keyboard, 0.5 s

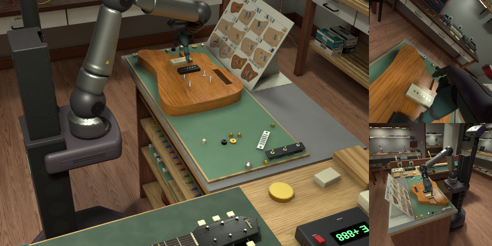R 10 870 1706, -2 100 2, -41 -2 91, 71, tips 15 -12 123, 15 105 124, 6 44 74, -10 41 66, -21 39 60. Base. Camera 1831, 1 58 81, 100 -2 0

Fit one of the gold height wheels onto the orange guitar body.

> d6 r4 w23 e4 x20 thumb 0 16 1 index 0 -12 2
